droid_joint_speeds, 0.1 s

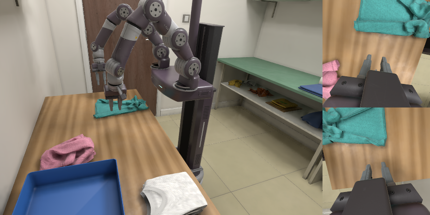R joints 14 34 12 102 32 43 -130, 451 -206 881, -1 37 -93, 100 1 0, 30. L joints 5 32 3 117 31 33 -122, 422 159 883, 0 -28 -96, -100 -1 0, 30. Torso joints 656. Base. Camera 537 1023 1326, -34 -82 -45, -93 36 5

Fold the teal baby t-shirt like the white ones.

[0.00, 0.00, 0.00, 0.00, 0.00, 0.00, 0.00, 0.68, 0.41, 0.34, -0.05, -0.48, 0.18, 0.47, -0.48, 0.68, 0.000, 0.000, 0.000, 0.00]
